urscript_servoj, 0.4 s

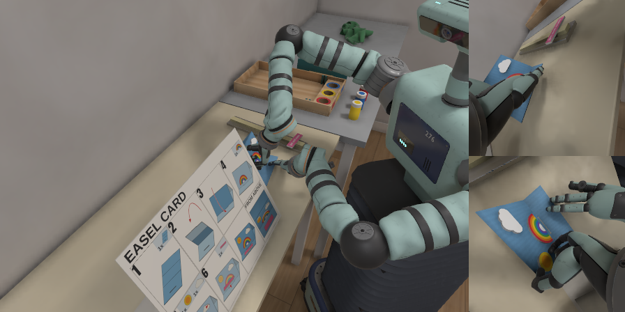R joints 106 60 -104 117 -133 83 88, 513 -210 62, 77 -40 -50, -45 23 -86, 23, tips 14 14 90, 14 63 90, 5 38 52. L joints 82 19 -79 100 70 -62 48, 382 -151 -9, 1 0 -100, -30 95 0, 24, tips 46 -87 62, 23 -121 81, 3 -128 87. Torso joints 212. Base. Camera 690 540 737, -15 -74 -65, -98 20 0
servoj([1.8414, 1.0410, -1.8114, 2.0355, -2.3217, 1.4448, 1.5430]) # right
rq_move(181) # right
set_thumb([0.014, 0.014, 0.090]) # right
set_index([0.014, 0.063, 0.090]) # right
set_middle([0.005, 0.038, 0.052]) # right
servoj([1.4240, 0.3403, -1.3747, 1.7527, 1.2263, -1.0895, 0.8439]) # left
rq_move(178) # left
set_thumb([0.046, -0.087, 0.062]) # left
set_index([0.023, -0.121, 0.081]) # left
set_middle([0.003, -0.128, 0.087]) # left
set_torso([0.212])
set_base([0.000, 0.000, 0.0000])

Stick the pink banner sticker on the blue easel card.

servoj([1.8648, 1.0508, -1.8030, 2.0882, -2.3213, 1.4776, 1.5651]) # right
rq_move(162) # right
set_thumb([0.013, 0.010, 0.090]) # right
set_index([0.013, 0.068, 0.092]) # right
set_middle([0.005, 0.037, 0.057]) # right
servoj([1.4416, 0.3238, -1.3924, 1.7220, 1.2816, -1.1099, 0.8271]) # left
rq_move(225) # left
set_index([0.023, -0.120, 0.082]) # left
set_middle([0.008, -0.109, 0.103]) # left
set_base([0.000, 0.000, 0.0001])
